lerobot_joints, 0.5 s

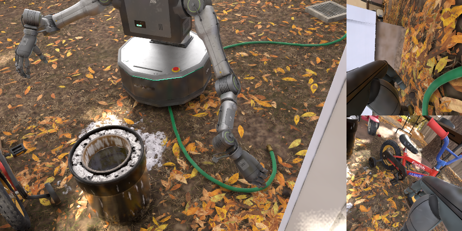R joints 24 63 123 58 -94 36, 567 -451 397, 0 0 -100, 100 0 0, 114, tips 18 -13 147, 25 124 148, 5 125 149, -15 125 145, -33 123 122. L joints 26 34 58 -21 -72 22, 616 739 90, -41 54 -73, -79 -61 0, 25, tips 18 -26 148, 18 -86 149, 7 -52 89, -12 -48 78, -25 -46 71. Torso joints 78. Camera 1436 763 1205, -65 -34 -68, -40 91 -7
{"right_j1.pos": 24.0, "right_j2.pos": 63.5, "right_j3.pos": 123.2, "right_j4.pos": 57.6, "right_j5.pos": -93.6, "right_j6.pos": 35.6, "right_grip.pos": 100, "right_thumb_x.pos": 17.7, "right_thumb_y.pos": -12.6, "right_thumb_z.pos": 147.0, "right_index_x.pos": 25.1, "right_index_y.pos": 124.1, "right_index_z.pos": 148.4, "right_middle_x.pos": 4.7, "right_middle_y.pos": 124.6, "right_middle_z.pos": 149.1, "right_ring_x.pos": -14.9, "right_ring_y.pos": 125.1, "right_ring_z.pos": 144.7, "right_little_x.pos": -33.4, "right_little_y.pos": 123.0, "right_little_z.pos": 122.4, "left_j1.pos": 26.3, "left_j2.pos": 34.3, "left_j3.pos": 58.1, "left_j4.pos": -20.6, "left_j5.pos": -72.5, "left_j6.pos": 22.2, "left_grip.pos": 22, "left_thumb_x.pos": 17.7, "left_thumb_y.pos": -26.2, "left_thumb_z.pos": 147.7, "left_index_x.pos": 17.9, "left_index_y.pos": -85.8, "left_index_z.pos": 148.9, "left_middle_x.pos": 7.0, "left_middle_y.pos": -51.6, "left_middle_z.pos": 88.8, "left_ring_x.pos": -11.7, "left_ring_y.pos": -47.9, "left_ring_z.pos": 78.5, "left_little_x.pos": -25.5, "left_little_y.pos": -46.4, "left_little_z.pos": 71.0, "t1.pos": 78.4}

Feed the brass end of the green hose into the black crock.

{"right_j1.pos": 24.0, "right_j2.pos": 63.5, "right_j3.pos": 123.2, "right_j4.pos": 57.6, "right_j5.pos": -93.6, "right_j6.pos": 35.6, "right_grip.pos": 100, "right_thumb_x.pos": 17.7, "right_thumb_y.pos": -12.6, "right_thumb_z.pos": 147.0, "right_index_x.pos": 25.1, "right_index_y.pos": 124.1, "right_index_z.pos": 148.4, "right_middle_x.pos": 4.7, "right_middle_y.pos": 124.6, "right_middle_z.pos": 149.1, "right_ring_x.pos": -14.9, "right_ring_y.pos": 125.1, "right_ring_z.pos": 144.7, "right_little_x.pos": -33.4, "right_little_y.pos": 122.9, "right_little_z.pos": 122.4, "left_j1.pos": 27.5, "left_j2.pos": 32.7, "left_j3.pos": 51.3, "left_j4.pos": -23.1, "left_j5.pos": -68.0, "left_j6.pos": 25.2, "left_grip.pos": 22, "left_thumb_x.pos": 17.6, "left_thumb_y.pos": -26.2, "left_thumb_z.pos": 147.8, "left_index_x.pos": 17.5, "left_index_y.pos": -86.0, "left_index_z.pos": 148.9, "left_middle_x.pos": 6.9, "left_middle_y.pos": -51.6, "left_middle_z.pos": 88.9, "left_ring_x.pos": -12.6, "left_ring_y.pos": -47.9, "left_ring_z.pos": 78.5, "left_little_x.pos": -24.9, "left_little_y.pos": -46.3, "left_little_z.pos": 71.6, "t1.pos": 78.3}
